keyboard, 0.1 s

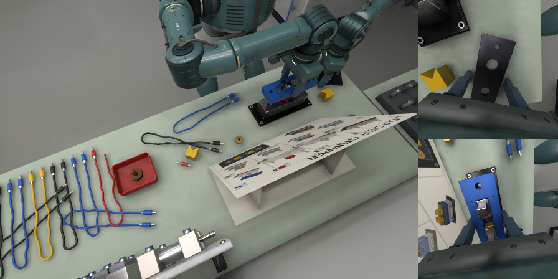R 231 546 425, 1 100 0, -40 0 92, 56. L 395 654 548, 0 100 0, 11 0 99, 71. Base. Camera 667, -3 91 41, 100 4 0

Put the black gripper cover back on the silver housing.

R> x10 L> x40
